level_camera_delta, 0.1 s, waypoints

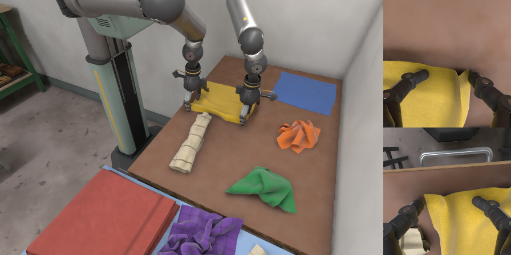R -3 611 779, 0 100 0, 45 0 89, 66, tips 0 -41 144, 23 103 129, 0 43 147, -23 101 131. L 209 612 689, 1 100 1, -45 1 -89, 54, tips 0 39 145, 23 -97 134, 0 -33 146, -23 -96 134. Base. Camera 1429, -1 70 71, 100 2 0

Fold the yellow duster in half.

R499502499499500500481t500500500i500500500m500491500r500502498 L499503500498500501496t500498500i500500500m500502500 B500500500
